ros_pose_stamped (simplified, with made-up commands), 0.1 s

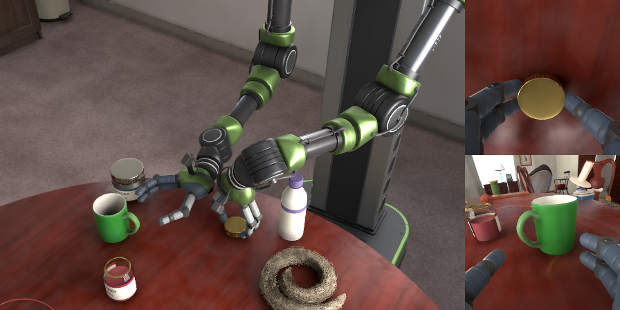R 652 -240 50, 90 -40 -14, -41 -91 0, 84, tips 0 -51 145, 12 50 147, -12 50 147. L 578 -63 22, -1 0 -100, -10 -99 0, 45, tips 0 32 145, 12 -30 147, -12 -30 147. Camera 1340 385 950, -66 -40 -63, -51 86 0
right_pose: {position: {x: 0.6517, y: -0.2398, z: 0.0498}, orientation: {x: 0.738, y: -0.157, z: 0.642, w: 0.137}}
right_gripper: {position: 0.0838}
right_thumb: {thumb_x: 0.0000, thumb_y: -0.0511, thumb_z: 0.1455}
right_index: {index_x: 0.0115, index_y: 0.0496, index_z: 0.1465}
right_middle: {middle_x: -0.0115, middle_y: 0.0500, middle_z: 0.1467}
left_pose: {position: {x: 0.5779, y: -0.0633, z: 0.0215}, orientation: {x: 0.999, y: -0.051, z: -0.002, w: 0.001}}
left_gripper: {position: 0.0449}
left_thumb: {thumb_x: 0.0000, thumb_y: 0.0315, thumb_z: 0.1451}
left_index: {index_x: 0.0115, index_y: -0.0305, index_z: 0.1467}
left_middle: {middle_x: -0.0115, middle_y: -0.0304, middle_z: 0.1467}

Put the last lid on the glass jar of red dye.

right_pose: {position: {x: 0.6516, y: -0.2392, z: 0.0498}, orientation: {x: 0.738, y: -0.157, z: 0.642, w: 0.137}}
right_gripper: {position: 0.0839}
right_thumb: {thumb_x: 0.0000, thumb_y: -0.0509, thumb_z: 0.1454}
right_index: {index_x: 0.0115, index_y: 0.0499, index_z: 0.1465}
right_middle: {middle_x: -0.0115, middle_y: 0.0504, middle_z: 0.1467}
left_pose: {position: {x: 0.5810, y: -0.0636, z: 0.0470}, orientation: {x: 1.000, y: -0.027, z: -0.001, w: -0.001}}
left_gripper: {position: 0.0299}
left_thumb: {thumb_x: 0.0000, thumb_y: 0.0190, thumb_z: 0.1424}
left_index: {index_x: 0.0115, index_y: -0.0190, index_z: 0.1445}
left_middle: {middle_x: -0.0115, middle_y: -0.0189, middle_z: 0.1445}
